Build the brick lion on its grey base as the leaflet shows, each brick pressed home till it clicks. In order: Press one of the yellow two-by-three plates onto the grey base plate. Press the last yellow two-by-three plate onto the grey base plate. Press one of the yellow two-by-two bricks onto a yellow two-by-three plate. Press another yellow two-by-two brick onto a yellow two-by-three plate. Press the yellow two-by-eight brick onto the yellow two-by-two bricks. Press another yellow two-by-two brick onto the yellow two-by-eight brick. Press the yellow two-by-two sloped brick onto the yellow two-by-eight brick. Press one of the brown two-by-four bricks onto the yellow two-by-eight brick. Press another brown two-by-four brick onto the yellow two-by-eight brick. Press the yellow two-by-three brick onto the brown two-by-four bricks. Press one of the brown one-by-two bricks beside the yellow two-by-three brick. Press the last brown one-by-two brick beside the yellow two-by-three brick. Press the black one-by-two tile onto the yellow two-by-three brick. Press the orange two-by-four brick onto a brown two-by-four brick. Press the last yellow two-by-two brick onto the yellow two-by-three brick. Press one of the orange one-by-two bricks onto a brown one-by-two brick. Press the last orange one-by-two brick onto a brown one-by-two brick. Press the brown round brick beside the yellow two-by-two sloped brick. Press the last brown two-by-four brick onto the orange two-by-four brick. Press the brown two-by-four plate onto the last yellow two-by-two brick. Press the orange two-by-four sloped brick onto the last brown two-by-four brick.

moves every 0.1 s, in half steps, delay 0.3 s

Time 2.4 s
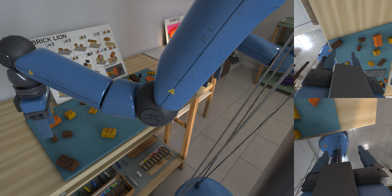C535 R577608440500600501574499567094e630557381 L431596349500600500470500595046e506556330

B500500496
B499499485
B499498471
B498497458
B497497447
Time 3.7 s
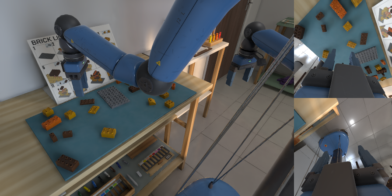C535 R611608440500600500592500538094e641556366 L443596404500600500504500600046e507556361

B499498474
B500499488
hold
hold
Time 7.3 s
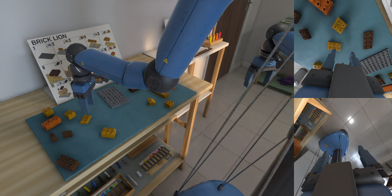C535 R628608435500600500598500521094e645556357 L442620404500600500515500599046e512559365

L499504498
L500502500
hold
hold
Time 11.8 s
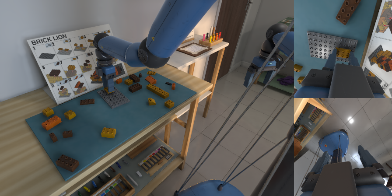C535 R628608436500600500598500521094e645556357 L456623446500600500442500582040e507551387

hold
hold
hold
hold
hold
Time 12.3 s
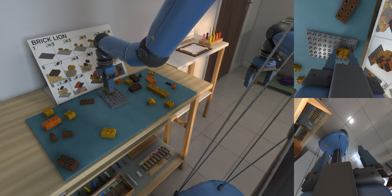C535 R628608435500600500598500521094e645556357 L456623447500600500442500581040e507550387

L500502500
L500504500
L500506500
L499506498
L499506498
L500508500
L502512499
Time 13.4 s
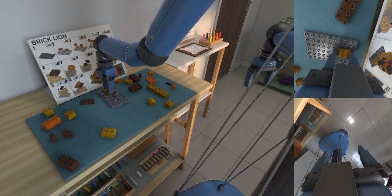C535 R628608435500600500598500521094e645556357 L456625447500600500442500581040e506550387

hold
hold
L503516497499500498500
L502502499500500500510
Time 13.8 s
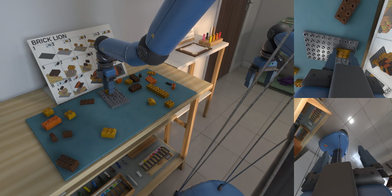C535 R629608435500600500598500521094e645556357 L456626447500600500442500581040e506549388

L502500499500500500509
L500498500
hold
L502494499
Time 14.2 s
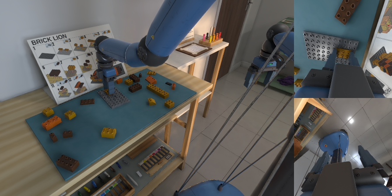C535 R628608435500600500598500521094e645556357 L456626447500600500442500581040e507550387

L505484503500502500500
L511470509500506500500
L525462524500512500500
L540458541500520500480
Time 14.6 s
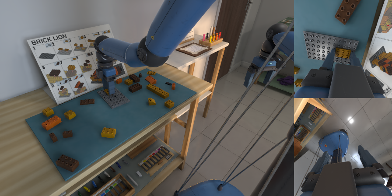C535 R628608435500600500598500521094e645556358 L456626446500600500442500581049e507550387

L557454557500526500500
L568454566500532500500
L571454570500534500500
L571454570499534498500
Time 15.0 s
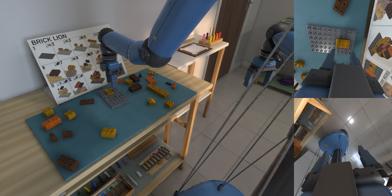C535 R628608435501600500598499521094e645556357 L461618452500600500450500586049e510551388

L571454570499534498500
L571456570500534500500
L573458569500534500500
L573460569500534500500
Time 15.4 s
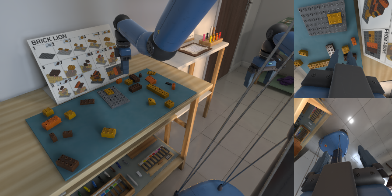C535 R628608435500600500598500521094e645556358 L477607467500600500473500596029e514548396

L571464570500532500500
L569468568499532498500
L563476562501530498500
L554482552502526499500
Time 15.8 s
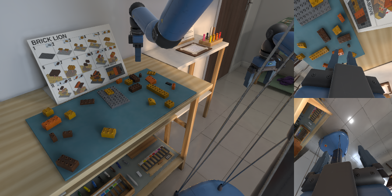C535 R628608435500600500598499521094e645556357 L493598483499600500499500600029e519541407

L539490535500518500500
L523498523500510500500
L511504509502506499500
L503504503
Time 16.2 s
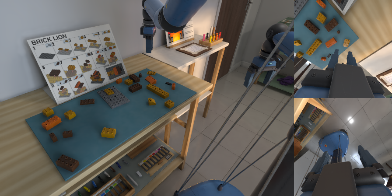C535 R628608435500600500598500521094e645556357 L507593497500600500522500598029e524532418

hold
hold
hold
R500504500 L500504500
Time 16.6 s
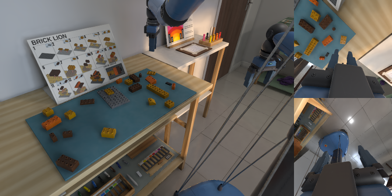C535 R628608435500600500598500521094e645556357 L510593500500600500528500596029e525529421

R500514500e500514500 L500514500e499512502
R500528500e500532500 L500528500e499528502
R500540500e500540500 L499542498e501538502
R500550500e499538498 L498550501e499536502
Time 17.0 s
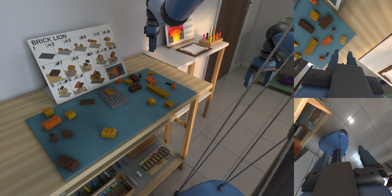C535 R628609435500600500598500521094e645556357 L510594500500600500527500596029e525528421

R500546500e499538498 L500546500e499536502
R500538500e500538500 L500538500e501538502
R500536500e500538500 L500536500500500500500e500538500
R499536498e500540500 L500536500e500538500
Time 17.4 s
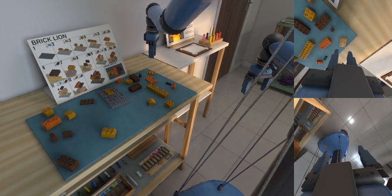C535 R628619435500600500598500521094e645564357 L510604500500600500527500596029e525536421

R499538498e500540500 L500536500e500540500
R500538500e500540500 L500536500e500540500
R500538500e500540500 L500538500e500540500
R500534500e500540500 L500536500e500540500
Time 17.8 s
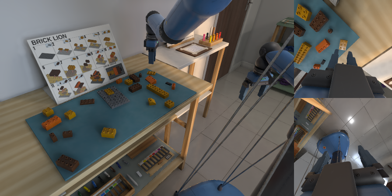C535 R628627435500600500598500521094e645572357 L510612500500600500527500596029e525544422

R502526499e500540500 L499526498e499542498
Re498522501 L501510498e499524498
Le500506500
hold
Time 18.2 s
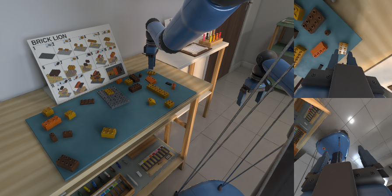C535 R628635435500600500598500521094e645581357 L510620500500600500527500596029e525553422

hold
hold
hold
hold
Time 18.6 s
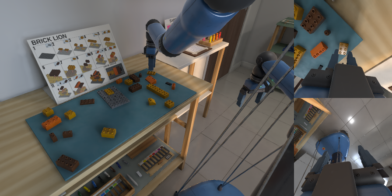C535 R628636435500600500598500521094e645584357 L510621500500600500527500596029e525556421

hold
L500500500
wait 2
L498506501
L498516501
L498524501
L498528501
L500522500
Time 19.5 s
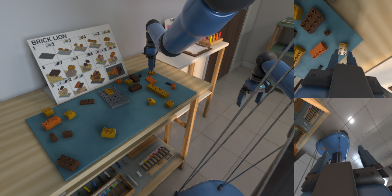C535 R628636435500600500598500521094e645584357 L510622500500600500527500596029e525556421

L501512502
L501506502
hold
hold
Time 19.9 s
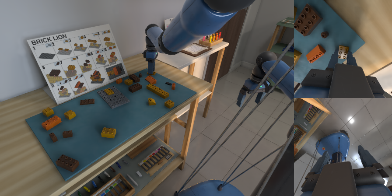C535 R628636435500600500598500521094e645584357 L510627500500600500527500596029e525555422

L499498498500498500471
hold
hold
hold
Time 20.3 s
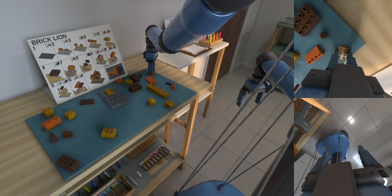C535 R628636435500600500598500521094e645584357 L510628500500600500527500596029e525554423

hold
hold
R500496500 L500496500
R500482500e500482500 L500482500e501480502
R500464500e500464500 L500466500e501462502
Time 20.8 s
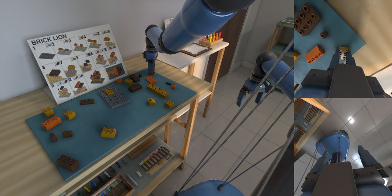C535 R628636435500600500598500521094e645584357 L510628500500600500527500596024e525554423

R499456498e500456500 L500454500e500456500
R499458498e500458500 L501458498e500460500
R500466500e500462500 L501466498e501460502
R500482500e500478500 L500482500e501476502
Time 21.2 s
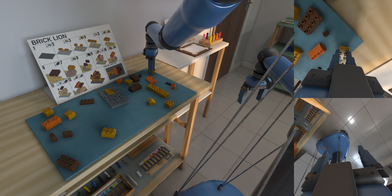C535 R628630436500600500598500521094e645580358 L510622500500600500527500596024e525550423

hold
L500500500
hold
hold
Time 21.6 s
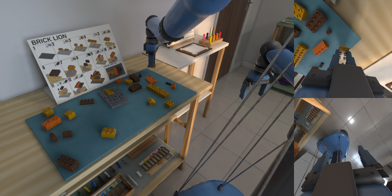C535 R628625435500600500598500521094e645573357 L510616500500600500527500596024e525542423

L498498494500502500500
L492498488500504500500
L482500472500508500500
L470500452500514500500
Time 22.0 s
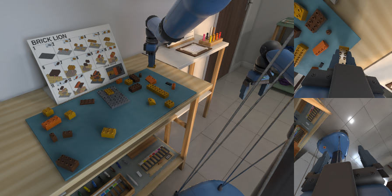C535 R628625435500600500598500521094e645573357 L510616500500600500527500596024e525543423

L459502435500518500500
L453502422500520500500
L450502416498522501500
L450502416498524501500
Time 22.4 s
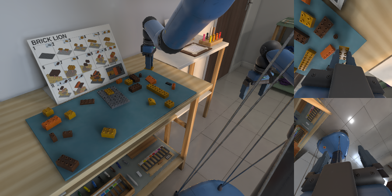C535 R628625435500600500598500521094e645573357 L505616492500600500535500594024e524551416

L450504418498524501500
L450506416498522501500
L448506417500522500500
L448506417500524500500
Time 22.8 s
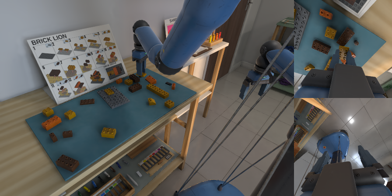C535 R628625435500600500598500521094e645573357 L494617473500600500551500586024e521564400

L450508418498524501500
L450508418498522501500
L451510420500522500500
L451512422500522500500
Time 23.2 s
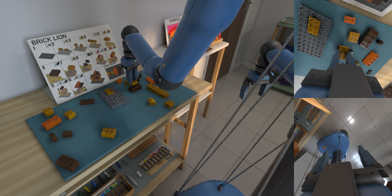C535 R628625435500600500598500521094e645573357 L483618455500600500565500576024e520571386

L459512433498520501500
L467512447498516501500
L478510467
L489510482500504500500
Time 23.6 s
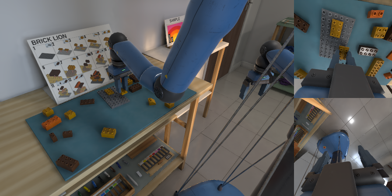C535 R628625435500600500598500521094e645573357 L472621437500600500577499564024e520575375

L496506493
L499504498
hold
hold
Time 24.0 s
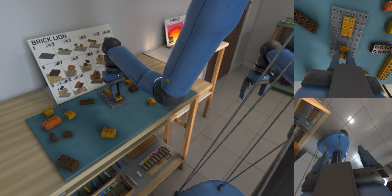C535 R628625435500600500598500521094e645573357 L468623431500600500581500558024e520576371

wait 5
L501502498
L501504498
R500500500 L500506500
L500506500
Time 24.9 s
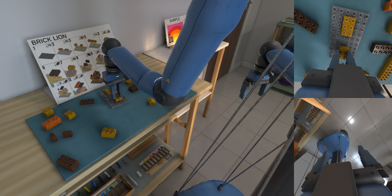C535 R628625435500600500598500521094e645573357 L468623431500600500581500559024e520576371

L500506500
L500506500
L500508500
L501514498
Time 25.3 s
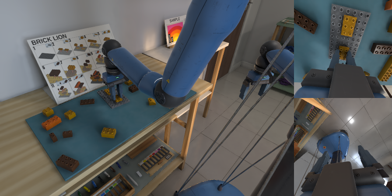C535 R628625435500600500598500521094e645573357 L468625430500600500581500559024e520576371

L501518498
L501524496498500499500
L503530495
L503530495497500497500
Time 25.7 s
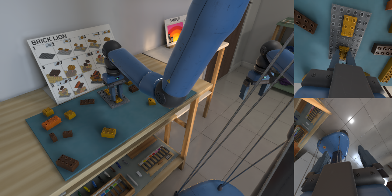C535 R628625435500600500598500521094e645573357 L468625430500600500581500559024e520576371

L503532495
hold
hold
L501516498
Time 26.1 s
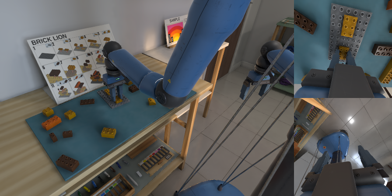C535 R629625435500600500598500521094e645573357 L468626430500600500581500559024e520576371

L502502499498500499510
L500498500500500500509
hold
hold
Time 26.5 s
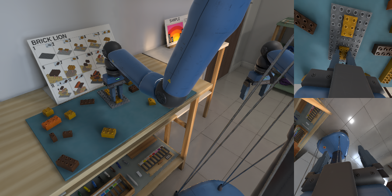C535 R629625435500600500598500521094e645573357 L468626430500600500581500559024e520576371

hold
hold
L500500500
L500490500
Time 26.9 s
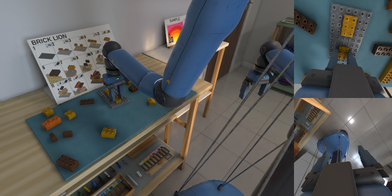C535 R628625435500600500598500521094e645573357 L468626430500600500581500559031e520577371

L504480499
L518476497
L536478494500500500513
L560480492500498500500
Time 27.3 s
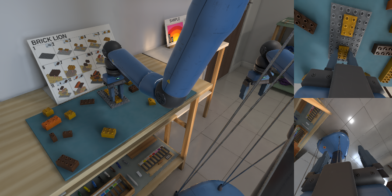C535 R628625435500600500598500521094e645573357 L468625430500600500581500559033e520577371

L582484490500496500500
L596490488500496500500
L604494486499496498500
L604498486499496498500
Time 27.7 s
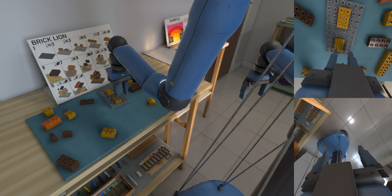C535 R628625435500600500598500521094e645573357 L476620429500600500581500559041e524578368

L604500486499496498500
L604502486499496498500
L602504486500496500500
L592506487500496500500
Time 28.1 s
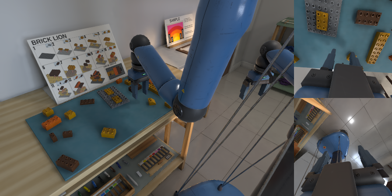C535 R628625435500600500598500521094e645573357 L498618426500600500579500562046e534580358

L578508491499496498500
L555508495
L532508497
L516506500
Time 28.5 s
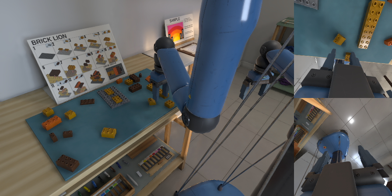C535 R628625435500600500598500521094e645573357 L520619423499600500577501564046e539581348

L506504498
hold
L500500500
hold
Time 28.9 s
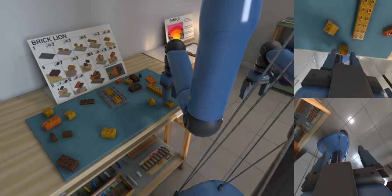C535 R628625435500600500598500521094e645573357 L529621423500600500576500565046e539581346

hold
L500508500500498500500
L501514502
L500522500
L500526500500500500472
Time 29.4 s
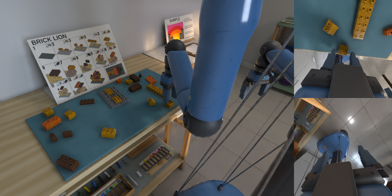C535 R628625435500600500598500521094e645573357 L529621422500600500576500565046e539581346

L500522500
L500512500
L500504500
hold
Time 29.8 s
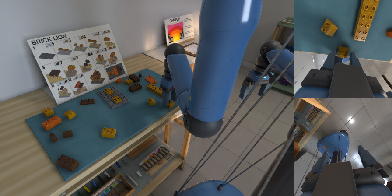C535 R628625435500600500598500521094e645573357 L529626423500600500575500566046e539581345

L500502500500500500490
L500502500500500500490
L498494501
L492478500
L476466504
